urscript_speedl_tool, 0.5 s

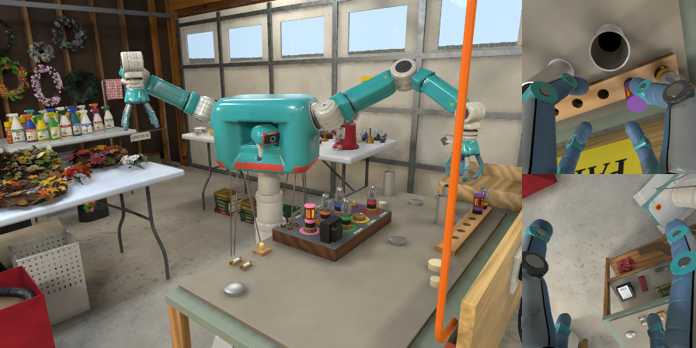R -436 182 1361, 0 100 0, 93 0 -38, 126, tips 0 -73 123, 72 0 123, 0 72 123, -72 0 123. L 678 383 1265, 0 100 -1, 34 1 94, 56, tips 0 35 123, 34 0 123, 0 -35 123, -34 0 123. Base. Camera 546, -1 27 96, 100 4 0

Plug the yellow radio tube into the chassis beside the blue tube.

speedl(in_tool([0.000, 0.000, 0.000, 0.00, 0.00, 0.00]), a=5) # right
rq_move(0) # right
set_thumb([0.000, 0.000, 0.000]) # right
set_index([0.000, 0.000, 0.000]) # right
set_middle([0.000, 0.000, 0.000]) # right
set_ring([0.000, 0.000, 0.000]) # right
speedl(in_tool([-0.148, 0.109, 0.045, -0.01, -0.01, -0.45]), a=5) # left
rq_move(143) # left
set_thumb([0.000, 0.000, 0.000]) # left
set_index([0.000, 0.000, 0.000]) # left
set_middle([0.000, 0.000, 0.000]) # left
set_ring([0.000, 0.000, 0.000]) # left
set_base([0.000, 0.000, 0.000])
